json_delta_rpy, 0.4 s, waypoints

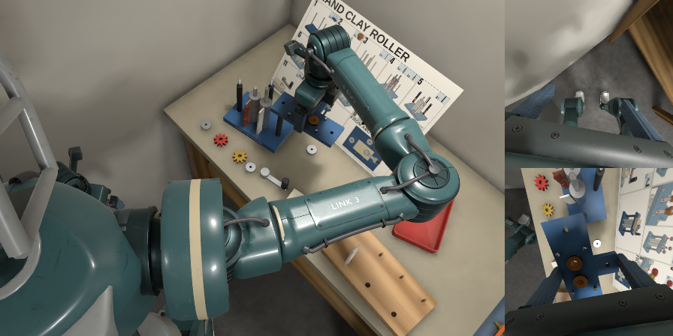R 406 -450 203, 1 0 -100, 75 -66 1, 90. L 295 62 21, 17 -3 -99, -21 -98 -1, 110. Base. Camera -110 -255 981, 44 -6 -89, -8 -100 3

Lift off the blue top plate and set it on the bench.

{"right": {"position": {"x": -42.5, "y": -33.0, "z": -125.7}, "rotation": {"roll": 0.5, "pitch": 0.4, "yaw": 0.0}, "grip": 0.75}, "left": {"position": {"x": -0.2, "y": 0.4, "z": 0.0}, "rotation": {"roll": 0.1, "pitch": 0.0, "yaw": 0.0}}, "base": {"forward": 0.0, "left": -0.1, "turn_left": 0.0}}
